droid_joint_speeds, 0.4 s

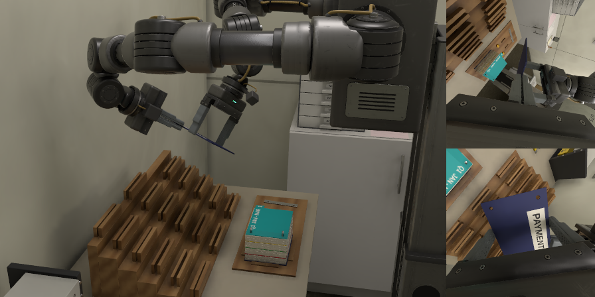R joints 92 13 -104 129 -63 -39 -132, 436 -2 313, 39 41 -83, 37 75 55, 108. L joints 90 8 -109 58 -68 66 99, 505 24 349, -63 -55 -55, -38 -40 83, 2. Torso joints 922. Base. Camera 101 1290 830, 21 -90 -38, -98 -22 0

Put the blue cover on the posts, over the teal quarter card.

[0.00, 0.00, 0.00, 0.00, 0.00, 0.00, 0.00, 0.09, 0.00, 0.01, 0.01, 0.01, 0.00, -0.01, 0.00, 0.75, 0.000, 0.000, 0.000, 0.000]
